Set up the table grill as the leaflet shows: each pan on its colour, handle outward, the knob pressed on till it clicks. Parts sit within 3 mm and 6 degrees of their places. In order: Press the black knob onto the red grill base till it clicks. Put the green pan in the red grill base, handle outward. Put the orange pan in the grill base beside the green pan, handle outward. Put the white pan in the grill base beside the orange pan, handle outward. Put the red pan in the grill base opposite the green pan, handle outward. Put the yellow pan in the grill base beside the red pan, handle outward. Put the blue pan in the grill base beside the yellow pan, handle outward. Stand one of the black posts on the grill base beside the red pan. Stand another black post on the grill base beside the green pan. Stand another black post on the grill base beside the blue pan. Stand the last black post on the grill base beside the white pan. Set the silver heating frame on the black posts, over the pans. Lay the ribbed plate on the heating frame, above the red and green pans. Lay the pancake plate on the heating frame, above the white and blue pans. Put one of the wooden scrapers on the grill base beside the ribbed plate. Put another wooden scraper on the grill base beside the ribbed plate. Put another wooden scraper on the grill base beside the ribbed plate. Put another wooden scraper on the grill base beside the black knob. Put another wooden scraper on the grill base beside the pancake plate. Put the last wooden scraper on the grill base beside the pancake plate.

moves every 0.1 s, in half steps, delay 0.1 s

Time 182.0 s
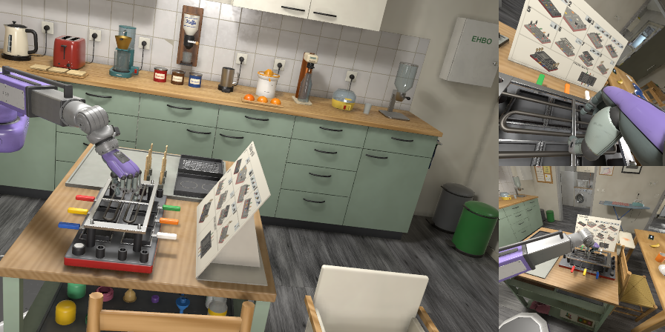C520 R434656561502600504594500465024t515518622i515578623m506536587r492531579l482532571e388608582

Rt500498501i500503500m500501501
Rt500486502i500517497m499508510r499502504l500501502
Rt500467499i501538488m498538527r497521527l498508516
Rt500454488i504545480m498573524r493559536l491536531
Rt499461483i505535479m499578507r495591518l487573519
Rt499477484m500556493r499574500l487578495
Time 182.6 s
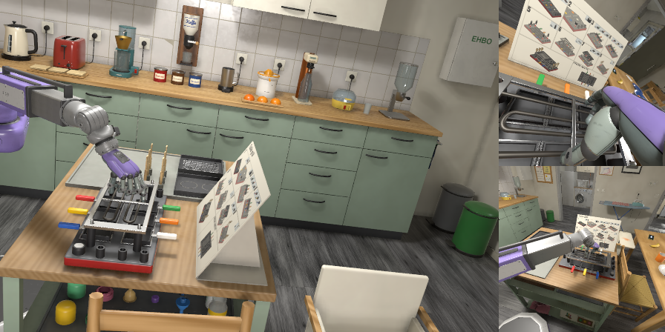C520 R434656561502600504594500465089t515487622i516612613m504570613r488551605l479541588e388608582

Rt500490490i503507493m500526491l495557477
Rm500514493r502514492l499523483
Rt501498498m500508496r501510493l501508491
R505496512500506500500t501503502i500497504m500499503r500500501l502498502
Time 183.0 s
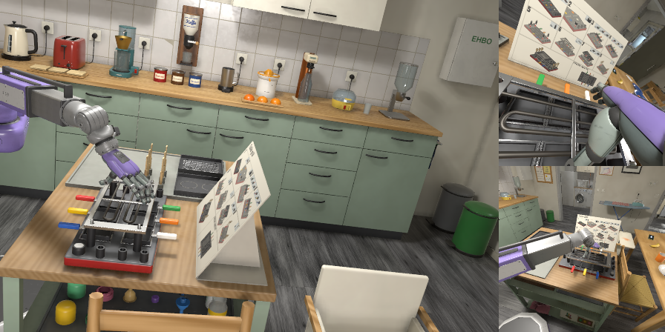C520 R434656561502600504594500465093t514464606i521630599m504627606r487625605l468620582e388608582

R514490528500514500500t500507505i500493507m500492508r500494506l503495506
R528488550498524501500t500509508i500490509m500488510r500489510l503494507
R542494572498534501500t500511508i500489509m500488509r500489509l502494506
R551502588498540501500t500511507i500489509m500489508r500494504l501493506
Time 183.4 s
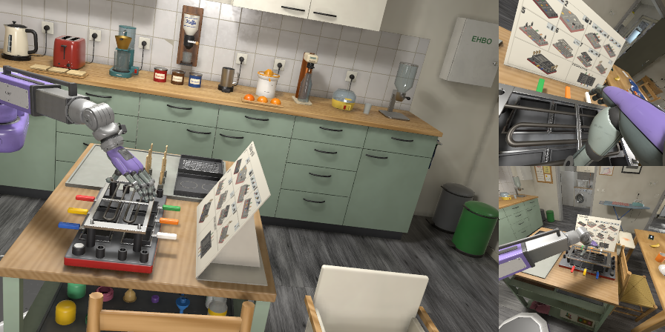C520 R438654566502600504590500456093t515469610i521624605m504623611r487623608l470617586e391607589

R552506593498542501500t500510505i500494504m500495503r500494504l501493506
R550506594500540503500i500494504m500496503l500500501
R550508597500538503500t500502502i500496501m500499500r500497502l500499501
R549510598498536501500t500502501i500494503m500497501l500499501
